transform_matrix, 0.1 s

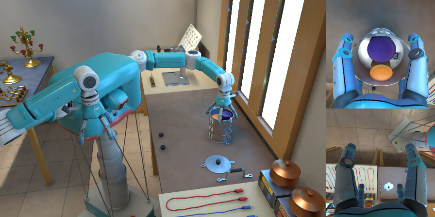R 315 -300 1162, 0 0 -100, 0 100 0, 126, tips 0 -73 123, 72 0 123, 0 72 123, -72 0 123. L 531 366 925, 0 1 -100, 97 26 0, 126, tips 0 77 121, 78 0 121, 0 -77 121, -78 0 121. Base. Camera 978 -812 1761, -49 69 -54, 83 56 -3
right matrix: -1.000 0.001 -0.001 0.315 0.001 1.000 0.004 -0.300 0.001 0.004 -1.000 1.162; gripper: 0.126; thumb: 0.000 -0.073 0.123; index: 0.072 0.000 0.123; middle: 0.000 0.072 0.123; ring: -0.072 0.000 0.123
left matrix: -0.256 0.967 0.002 0.531 0.967 0.256 0.006 0.366 0.005 0.004 -1.000 0.925; gripper: 0.126; thumb: 0.000 0.077 0.121; index: 0.078 0.000 0.121; middle: 0.000 -0.077 0.121; ring: -0.078 0.000 0.121
base: 0.000 0.000 0.000

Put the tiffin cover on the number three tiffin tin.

left matrix: -0.256 0.967 0.002 0.531 0.967 0.256 0.006 0.366 0.005 0.004 -1.000 0.938; thumb: 0.000 0.078 0.121; middle: 0.000 -0.078 0.121
